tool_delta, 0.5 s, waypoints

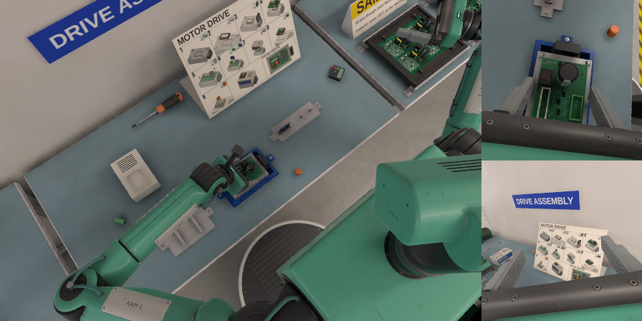R 407 647 617, -94 7 33, 32 -5 95, 110. L 18 1001 326, 47 80 37, 61 0 -79, 79. Base. Camera 1064, 1 94 34, 100 -1 0

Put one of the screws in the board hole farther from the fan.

R497499501500499499500 L523499463500500500500 B500500500
